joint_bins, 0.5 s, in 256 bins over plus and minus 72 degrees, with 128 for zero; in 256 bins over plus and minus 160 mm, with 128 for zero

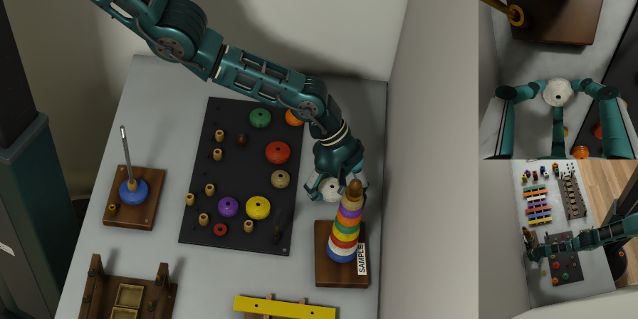R joints 75 43 30 -16 -35 -156, 212 -551 16, 0 0 -100, -2 100 0, 49, tips 0 -32 152, 28 16 153, -29 17 152. Torso joints 730. Base. Camera -667 -820 1332, 52 28 -81, 49 -87 1

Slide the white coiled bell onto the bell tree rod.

128 130 123 127 131 129 59 128 128 128 128 128 128 128 128 128 140 128 128 128
